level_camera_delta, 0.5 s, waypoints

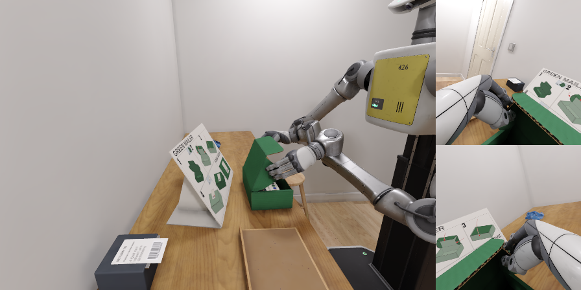R 171 309 878, -78 55 -29, -43 -14 89, 0, tips 17 43 133, 25 60 136, 6 57 134, -11 56 131. L 175 309 659, -79 54 27, 40 14 90, 0, tips 17 -43 134, 25 -61 136, 7 -56 135, -11 -56 130. Base. Camera 468, -1 31 95, 100 4 0

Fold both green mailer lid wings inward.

R517533499501497517500t498511496i498488496m500499499r500499500 L516534502498503516500t499488496i498513495m499505497r499500500 B500500500
